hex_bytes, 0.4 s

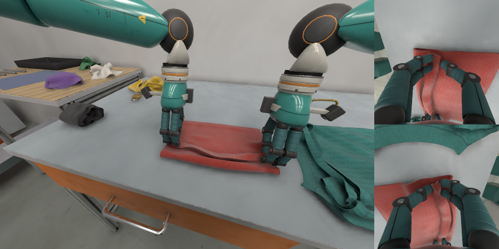R 192 230 200, -5 98 -17, -24 -18 -95, 14, tips 0 -17 146, 12 15 147, -12 15 146. L -33 227 258, -4 98 -18, 24 18 95, 14, tips 0 16 146, 12 -15 147, -12 -15 147. Base. Head 14 35. Camera 411, 0 58 81, 100 0 0

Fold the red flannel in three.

7FE6D679C9BD8077FFE188008008008008008008008008007FB92A79D62B801806E3C800800800800800800800800800800800800800800
